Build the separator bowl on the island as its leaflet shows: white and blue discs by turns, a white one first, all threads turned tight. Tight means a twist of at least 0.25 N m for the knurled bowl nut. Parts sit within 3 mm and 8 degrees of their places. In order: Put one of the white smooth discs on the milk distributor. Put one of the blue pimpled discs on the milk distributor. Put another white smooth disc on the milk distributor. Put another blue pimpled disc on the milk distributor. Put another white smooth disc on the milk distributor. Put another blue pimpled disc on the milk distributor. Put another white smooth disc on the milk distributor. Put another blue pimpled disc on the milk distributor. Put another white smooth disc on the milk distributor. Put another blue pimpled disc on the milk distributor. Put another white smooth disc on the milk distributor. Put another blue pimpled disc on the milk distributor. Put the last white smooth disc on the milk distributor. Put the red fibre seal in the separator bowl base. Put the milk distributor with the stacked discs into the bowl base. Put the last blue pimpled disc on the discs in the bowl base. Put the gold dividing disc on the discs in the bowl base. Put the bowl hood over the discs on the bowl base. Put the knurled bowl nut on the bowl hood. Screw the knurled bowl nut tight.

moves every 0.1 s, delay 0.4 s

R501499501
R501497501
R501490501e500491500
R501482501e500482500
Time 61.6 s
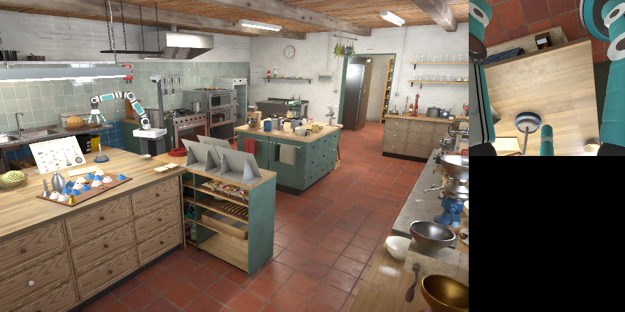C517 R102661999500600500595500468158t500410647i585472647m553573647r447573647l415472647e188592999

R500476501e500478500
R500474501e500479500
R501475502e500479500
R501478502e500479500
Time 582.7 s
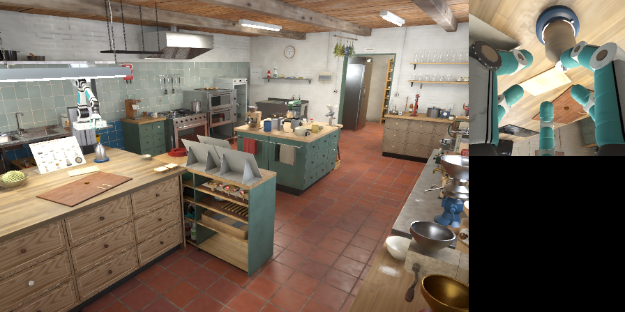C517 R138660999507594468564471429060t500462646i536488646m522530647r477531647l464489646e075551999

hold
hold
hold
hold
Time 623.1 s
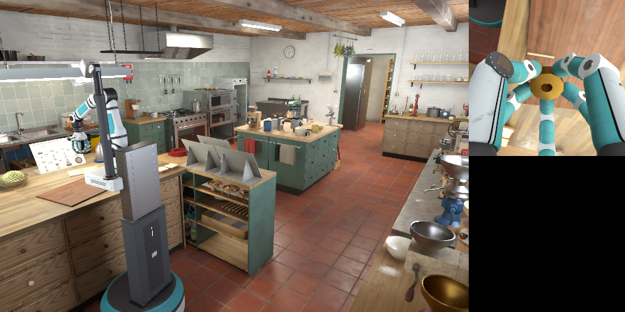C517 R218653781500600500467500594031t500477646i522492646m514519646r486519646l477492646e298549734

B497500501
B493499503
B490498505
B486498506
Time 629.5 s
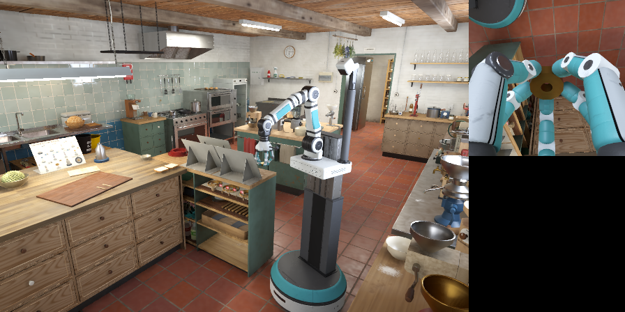C517 R546653705500600500401500514031t500476646i522492646m514519646r486519646l477492646e624549753

Rt501516492r513481488l521506489 B494499503
hold
Rt501516491m488480486 B497499502
B494499505
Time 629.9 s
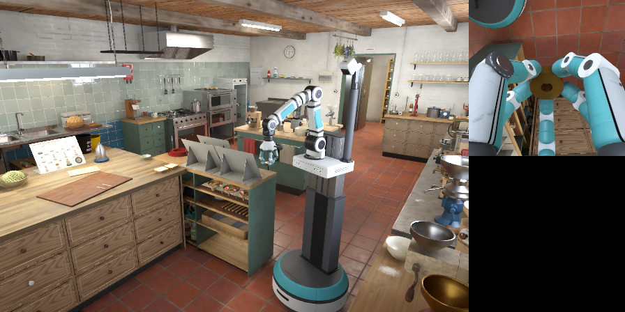C517 R553653708500600500401500512031t500476646i522492646m514519646r486519646l477492646e630549758

B489498509
B483497514
B477496519
B472496523
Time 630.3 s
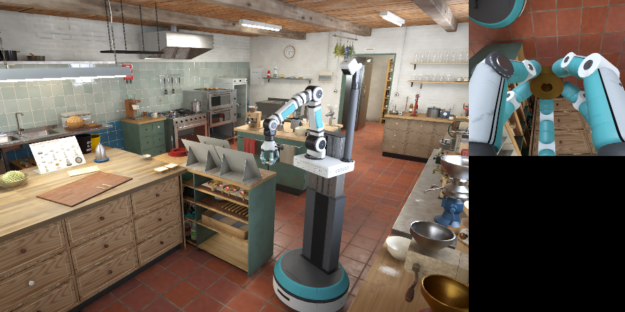C517 R554654708500600500401500511031t500476646i523492646m514519646r486519646l477492646e632549759

B468495526
B464493530
B459492534
B455491538
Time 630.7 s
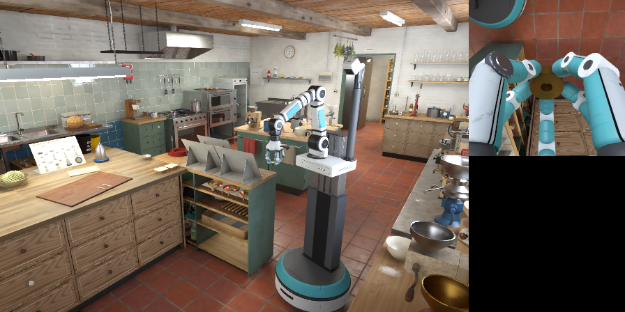C517 R564653709500600500400500507031t500476646i522492646m514519646r486518646l477492646e638549763

B451491541
B447490544
B444489547
B441488550
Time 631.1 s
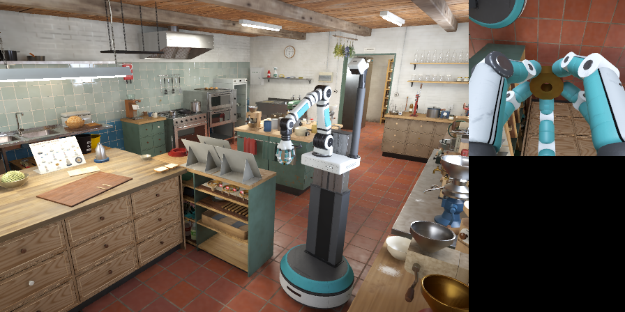C517 R583654712500600500400500497031t500476646i522492646m514519646r486518646l477492646e651549773

Rt501516492m488480487 B438487552
Rt501516492 B436486554
Rt501517491 B434486556
Rt501517491 B432486557
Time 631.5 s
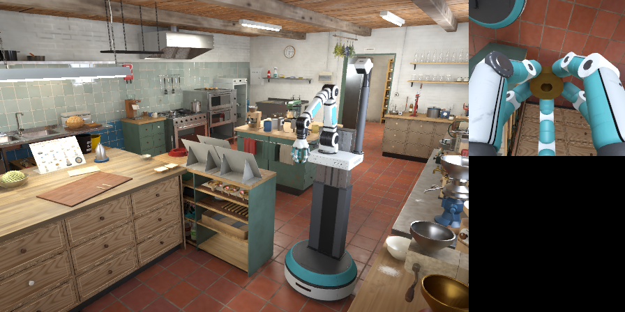C517 R610653720500600500402500483031t500476646i522492646m514519646r486518646l477492646e668549789

Rt501517491 B430486558
Rt501517491 B429485559
Rt501517491 B429485560
Rt501517491i482508491 B429485560
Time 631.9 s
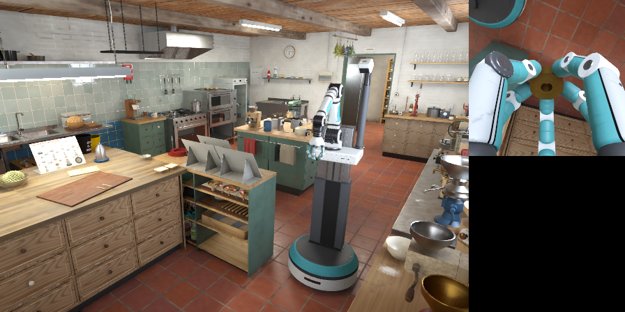C517 R640654735500600500406500466031t500476646i522492646m514519646r486518646l477492646e685549811

Rt501517491 B430485560
Rt501517491 B430485559
Rt501517491r512481488 B431485558
Rt501517491i482508490 B432486557
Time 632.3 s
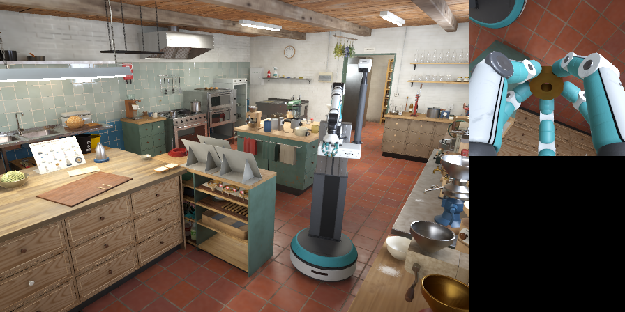C517 R670653756500600500414500450031t500476646i522492646m514519646r486518646l477492646e699549840

Rt501517491 B434487556
Rt501517491m487480487 B436487554
Rt501517491 B438487552
Rt501517491 B441488549
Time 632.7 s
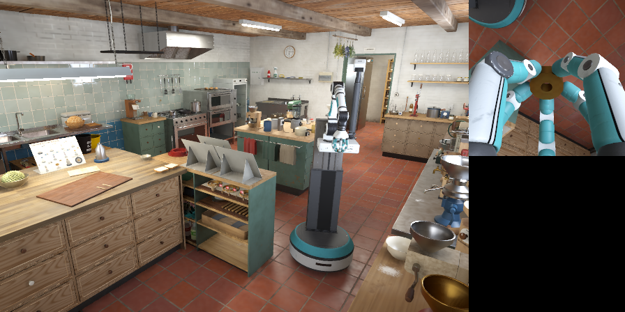C517 R694653782500600500424500435031t500476646i522492646m514519646r486518646l477492646e709549870

Rt501517491 B444489547
Rt501517491 B447490544
Rt501517491 B451490541
Rt501517491 B455491538
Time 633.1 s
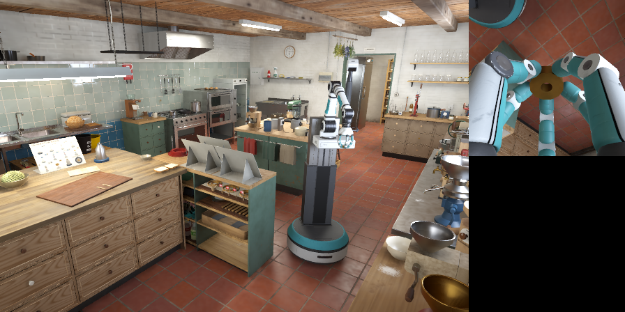C517 R713653809500600500436500423031t500476646i522492646m514519646r486518646l477492646e712549899

Rt501517491 B460492534
Rt501517491 B464494530
Rt502517491l520506489 B468495526
Rt502517491 B473495522
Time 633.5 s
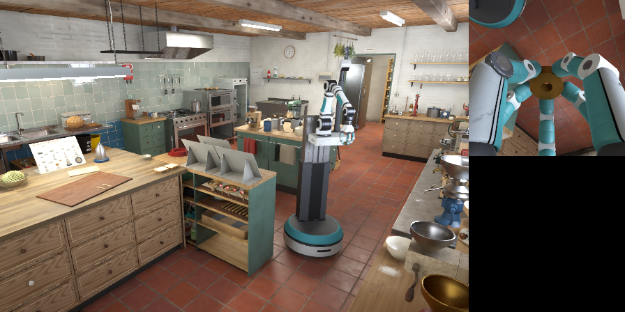C517 R724653833500600500447500415031t500476646i522492646m514519646r486518646l477492646e711549923

Rt502517491 B479496518
Rt502517491 B484497514
Rt502517491 B488498510
Rt502517491 B493499505
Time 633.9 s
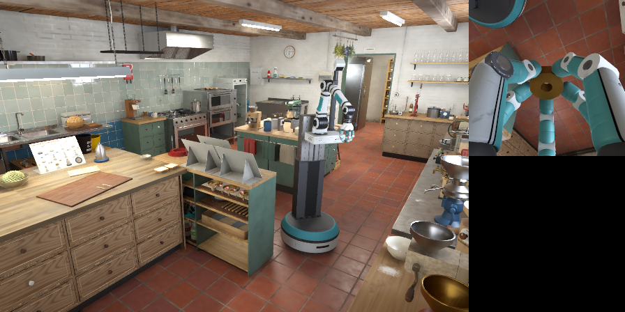C517 R729653850500600500455500411031t500476646i522492646m514519646r486518646l477492646e709549939

Rt502517491
Rt502517491r512482488
Rt502517491
Rt502517491
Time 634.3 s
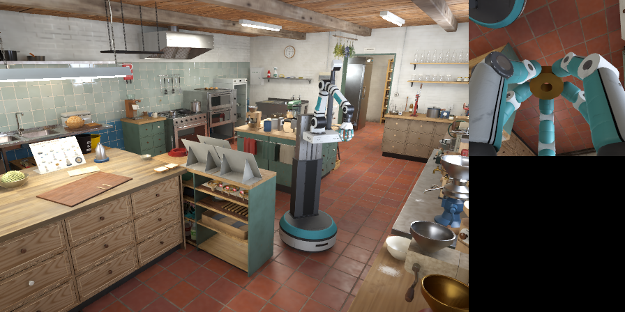C517 R731653858500600500458500409031t500476646i522492646m514519646r486518646l477492646e707549947

Rt502517491
Rt502517491
Rt502517491
Rt502517491
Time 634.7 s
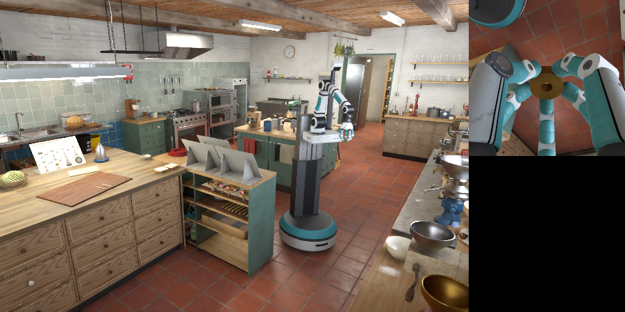C517 R731654857500600500458500409031t500476646i522492646m514519646r486518646l477492646e707549947

Rt502517491
Rt502517491
Rt502517491
Rt502517491l520505489 B498499500
Rt502517491 B494497501
Rt502517491 B491495501
Rt502517491 B488493501
Rt502517491 B486492501
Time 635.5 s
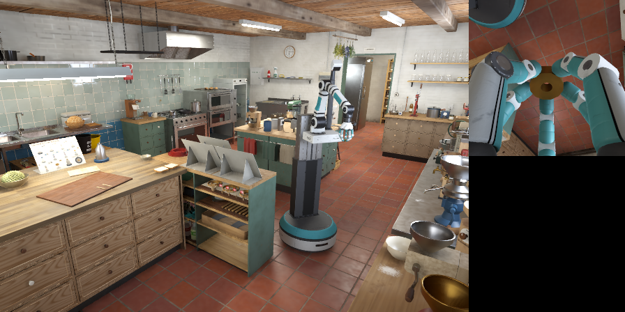C517 R731654857500600500458500409031t500476646i522492646m514519646r486518646l477492646e707549947

Rt502517491 B483490502
Rt502517491 B480488502
Rt502517491 B477487502
Rt502517491i481508490 B474486502
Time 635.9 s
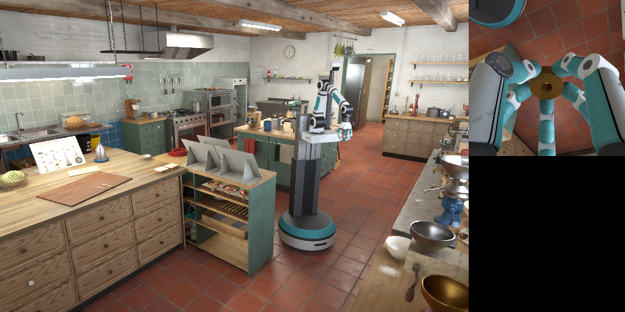C517 R729653861500600500459500409031t500476646i522492646m514519646r486518646l477492646e704549950

Rt502517491 B471484503
Rt502517491 B468482503
Rt502517491 B466480503
Rt502517491 B464479504
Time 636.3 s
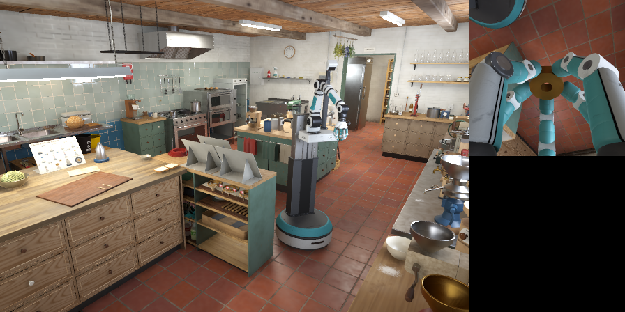C517 R722654868500600500459500409031t500476646i522492646m514519646r486518646l477492646e697549957

Rt502517491 B462478504
Rt502517491 B459477504
Rt502517491 B456475504
Rt502517491 B454474505
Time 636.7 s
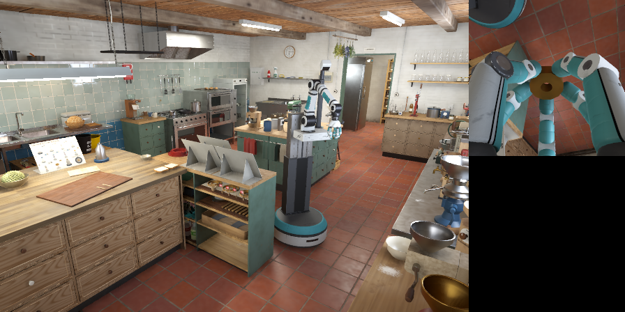C517 R712654879500600500460500408031t500476646i522492646m514519646r486518646l477492646e686549969

Rt502517491 B452473505
Rt502517491 B450471505
Rt502517491 B449470505
Rt502517491 B447470505
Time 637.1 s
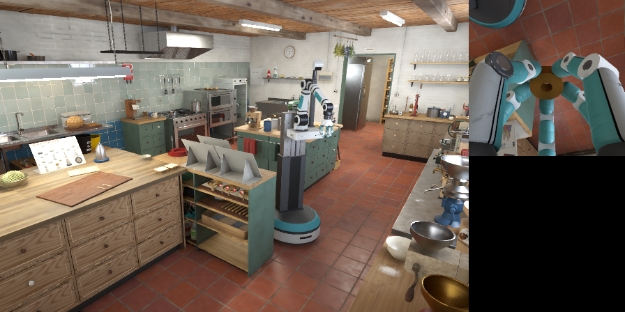C517 R699654894500600500461500408031t500476646i522492646m514519646r486518646l477492646e671549983

Rt502517491 B445469505
Rt502517491 B443467505
Rt502517491l520506489 B442467506
Rt502517491 B441466506
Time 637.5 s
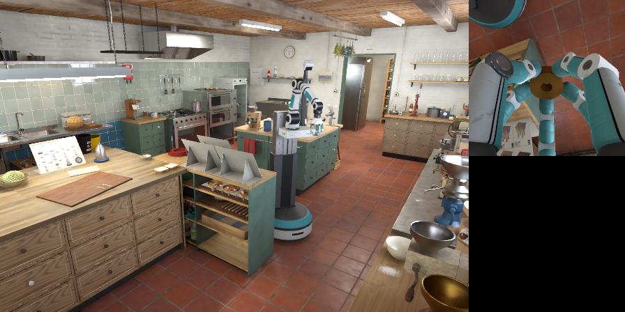C517 R682654912500600500463500407031t500476646i522492646m514519646r486518646l477492646e653549999

Rt502517491 B440465506
Rt502517491 B439465506
Rt502517491r511482488 B437465506
Rt502517491 B436464506
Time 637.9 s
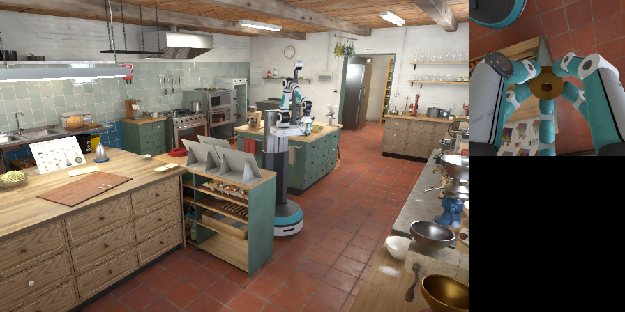C517 R662654933500600500464500407031t500476646i522492646m514519646r486518646l477492646e632549999

Rt502517491 B436463506
Rt502517491i481508489 B436463506
Rt502517491 B436463507
Rt502517491 B436463507
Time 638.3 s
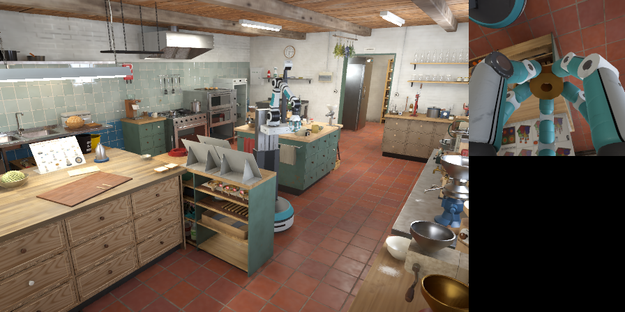C517 R641654954500600500466500406031t500476646i522492646m514519646r486518646l477492646e609549999

Rt502517491 B435463506
Rt502517491 B435463506
Rt502517491 B435463506
Rt502517491 B436463506
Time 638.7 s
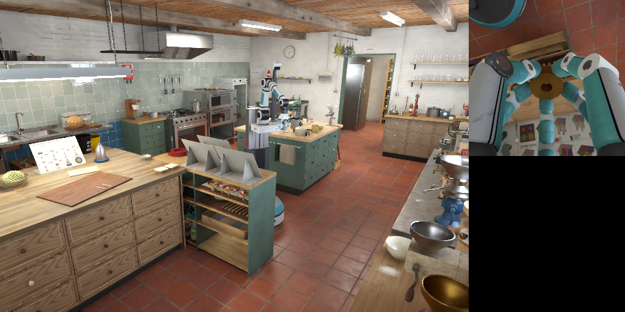C517 R617654976500600500468500405031t500476646i522492646m514519646r486518646l477492646e584549999

Rt502517491 B436463506
Rt502517491 B437463507
Rt502517491 B437464507
Rt502517491 B438465506
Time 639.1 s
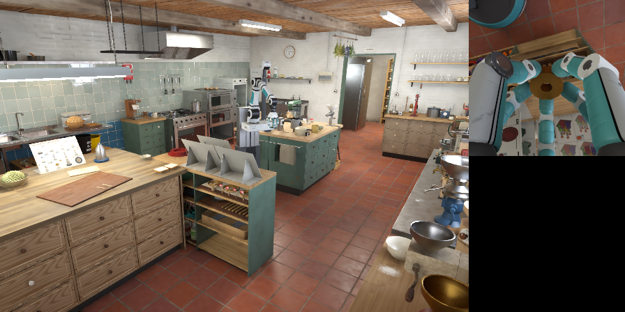C517 R594654998500600500470500405031t500476646i522492646m514519646r486518646l477492646e559549999

Rt502517491 B439465505
Rt502517491 B441466506
Rt502517491 B442467506
Rt502517491 B443467506
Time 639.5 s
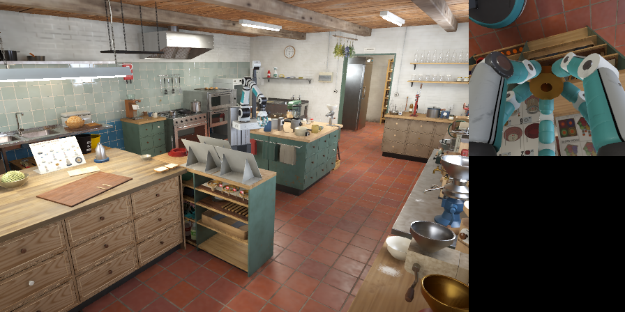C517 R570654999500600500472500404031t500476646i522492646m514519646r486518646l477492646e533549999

Rt502517491 B445468505
Rt502517491 B446469505
Rt502517491 B448470505
Rt502517491 B450472505
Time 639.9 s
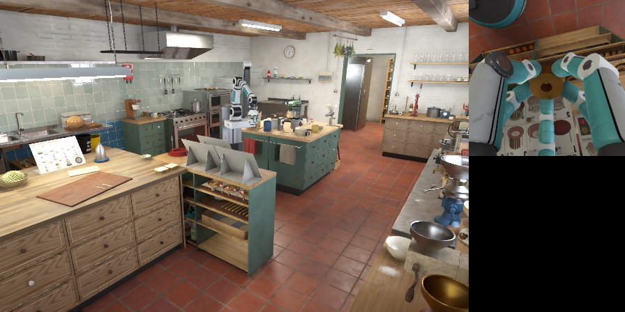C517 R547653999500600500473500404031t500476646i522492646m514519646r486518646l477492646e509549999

Rt502517491 B452473505
Rt502517491 B454474505
Rt502517491 B456475504
Rt502517491r512482489 B458476504
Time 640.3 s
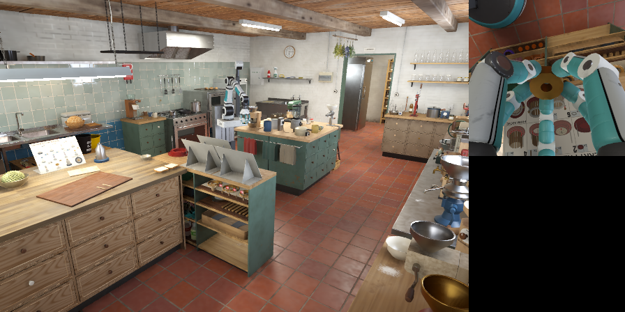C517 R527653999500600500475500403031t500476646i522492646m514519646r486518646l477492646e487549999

Rt502517491 B460477504
Rt502517491m488480487 B463479503
Rt502517491 B466481503
Rt502517491 B468482503
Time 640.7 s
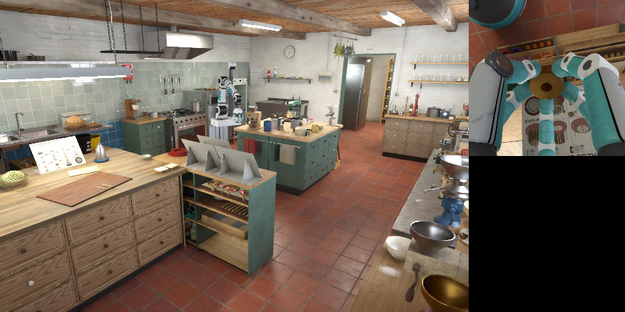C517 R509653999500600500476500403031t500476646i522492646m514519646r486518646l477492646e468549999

Rt502517491l520505490 B471483503
Rt502517491 B474485503
Rt502517491r512482488l520505489 B476486503
Rt502517491 B479488502
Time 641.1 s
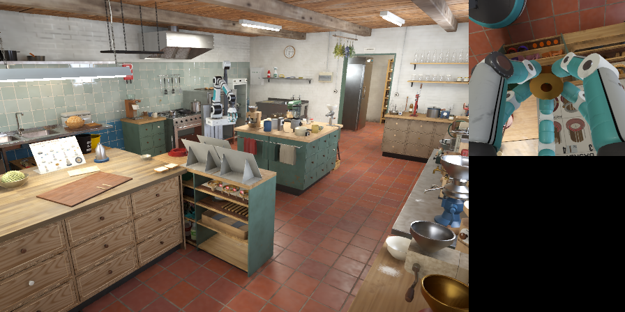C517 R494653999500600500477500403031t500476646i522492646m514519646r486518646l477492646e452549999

Rt502517491 B482490501
Rt502517491 B485492501
Rt502517491 B488493501
Rt502517491 B491494501
